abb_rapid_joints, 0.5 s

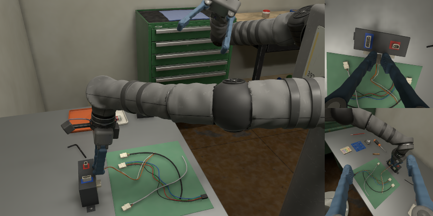R joints 55 52 -17 143 -121 93 -30, 412 -111 437, 49 72 -50, 87 -34 37, 124. L joints 86 -2 -105 38 -114 85 30, 718 28 84, 17 4 -98, 23 -97 0, 10. Camera 563 647 661, -5 -86 -51, -100 5 1
T_ROB_R: MoveAbsJ [55.4,51.7,-16.9,142.7,-120.7,93.4,-30.2], vmax, fine, tool0;
T_ROB_R: g_MoveTo 124.0;
T_ROB_L: MoveAbsJ [85.5,-1.6,-104.8,38.0,-113.8,84.7,30.4], vmax, fine, tool0;
T_ROB_L: g_MoveTo 10.2;

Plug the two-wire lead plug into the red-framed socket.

T_ROB_L: MoveAbsJ [86.9,1.6,-106.9,48.0,-119.9,79.1,42.0], vmax, fine, tool0;
T_ROB_L: g_MoveTo 5.0;
